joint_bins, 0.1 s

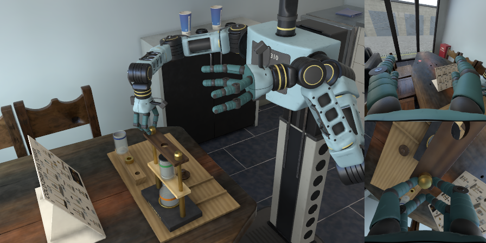R joints 82 36 -80 85 83 -95 11, 533 -164 315, 0 0 -100, 80 61 0, 20, tips 19 -18 131, 19 18 131, -19 6 127, -19 -5 127. L joints 29 47 14 131 -119 67 -76, 518 270 645, 93 -37 -7, -37 -93 2, 112, tips 19 66 131, 19 -66 131, -19 -66 131, -19 66 131. Torso joints 757. Base. Camera 900 886 992, -38 -77 -51, -88 47 -6

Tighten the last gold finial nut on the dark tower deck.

126 130 131 133 126 126 176 12 128 128 128 128 128 128 128 128 128 128 128 128 128 128 128 128 128 128 128 255 128 128 128 128 128 128 128 128 128 128 128 128 128 128 128 128
